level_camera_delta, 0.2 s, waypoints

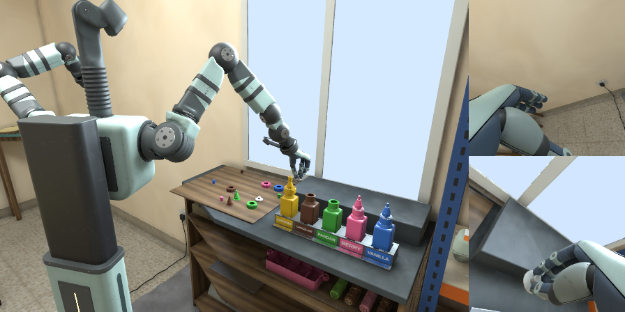R 223 425 1031, 0 100 0, 91 0 42, 4, tips 12 30 105, 21 48 107, 6 46 105, -9 34 52. L -607 199 1344, 0 100 0, -10 0 -99, 81, tips 13 10 103, 18 -89 104, 3 -89 105, -11 -90 102. Base. Camera 593, -1 32 95, 100 2 0

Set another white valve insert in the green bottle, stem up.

R524489454500500500496t501506498i499494498m500499500r500501499 L500500500 B500500500
